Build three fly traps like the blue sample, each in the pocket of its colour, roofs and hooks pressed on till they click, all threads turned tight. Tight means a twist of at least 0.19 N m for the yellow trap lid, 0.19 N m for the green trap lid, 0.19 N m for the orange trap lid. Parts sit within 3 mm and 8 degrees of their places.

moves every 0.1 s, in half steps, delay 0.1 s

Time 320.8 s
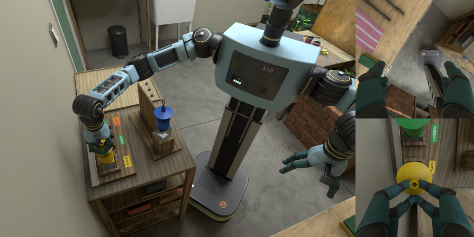C547 R436673366499600501593500536011t518486630i519513630m481505630r481496630e467628435 L601639322500600500416500555112t519566631i519434631m481434631r481566631e674602333

hold
hold
R500502504499500497500t500510496i500485493m500485492r500515492
R501500503t500501500i500501500m500499500r500501500
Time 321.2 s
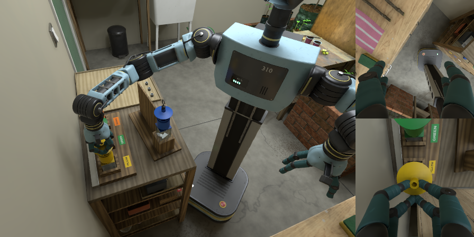C547 R436673366499600500593501536011t518486630i519513630m481505630r481496630e467628436 L601639323500600500416500555112t519566631i519434631m481434631r481566631e674602333

Rt500498500i500502500m500502500r500498500
R501500503t500496500i500504500m500504500r500496500
hold
Ri500502500
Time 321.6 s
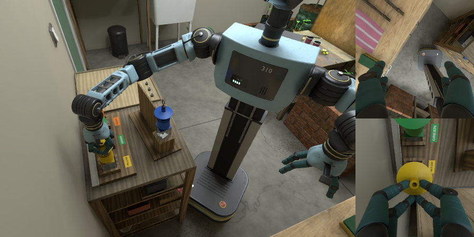C547 R436673366500600500593500536018t518483630i519516630m481509631r481492631e467628436 L601639322500600500416500555112t519566631i519434631m481434631r481566631e674602334

Rt500501500i500501500m500506500r500494500
R501494503t500501501i500500501m500508500r500491500
R501476503
R500454504t500497501i500503501m500507500r500492500
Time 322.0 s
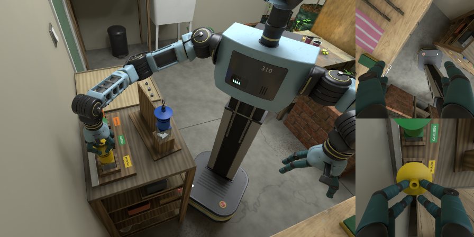C547 R436673367500600500593500536019t518483630i519518630m481515631r481486631e467628436 L601639323500600500416500555112t519566631i519434631m481434631r481566631e674602334

R498442525
R494442552
R487456590r500498500
R481474620t500499500
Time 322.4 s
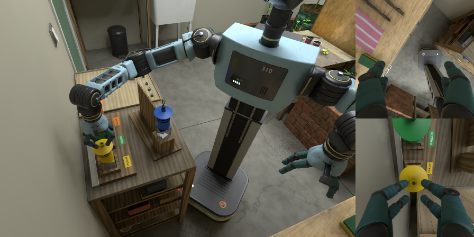C547 R435665371500600500593500535024t518480631i519520631m481520631r481480631e465625439 L601639322500600500416500555112t519566631i519434631m481434631r481566631e674602334

R480494643
R480508652
R483518655
R488522655
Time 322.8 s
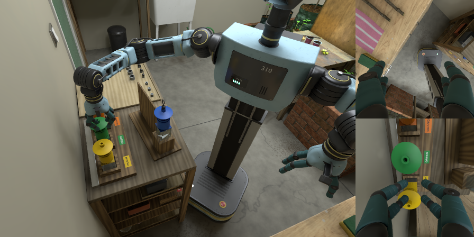C547 R432664392500600499594501535025t518479631i519520631m481520631r481479631e464622458 L601639323500600500416500555112t519566631i519434631m481434631r481566631e674602334

R492524655
R495524654
R499524655
R500524656
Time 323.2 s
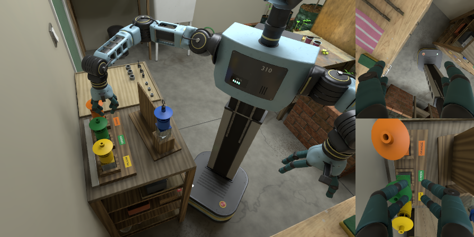C547 R430668415500600500593500536025t518479631i519520631m481520631r481479631e468607479 L601639323500600500416500555112t519566631i519434631m481434631r481566631e674602334

R505524656
R507524656
R509524657
R513526657e557442539
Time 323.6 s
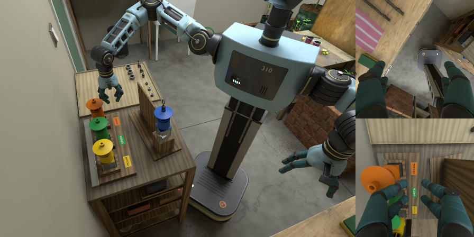C547 R431673439500600500593500536025t518479631i519520631m481520631r481479631e477586489 L601639323500600500416500554112t519566631i519434631m481434631r481566631e674602333

R518526657e556458538
R521528654
R525528653
R528528652502500501500
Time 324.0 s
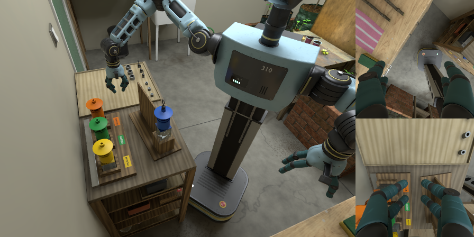C547 R433677463500600499593500536025t518479631i519520631m481520631r481479631e486578495 L601639323500600500416500555112t519566631i519434631m481434631r481566631e674602333

R532526654
R534526653
R537526652
R542528649e542512535
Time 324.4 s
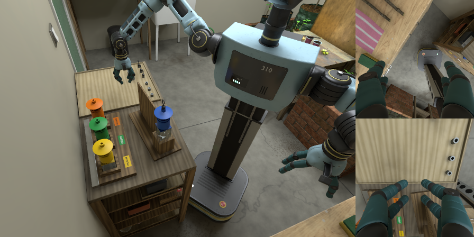C547 R438681487500600499593500536025t518479631i519520631m481520631r481479631e493576500 L601639323500600500416500555112t519566631i519434631m481434631r481566631e674602333

R545528648e543520537
R547530647
R550530646
R553534643
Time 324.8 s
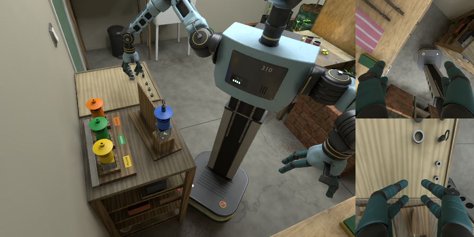C547 R444686510500600499593500536025t518479631i519520631m481520631r481479631e500579506 L601639323500600500416500555112t519566631i519434631m481434631r481566631e674602333

R553536634
R551540623
R541538599
R532534574
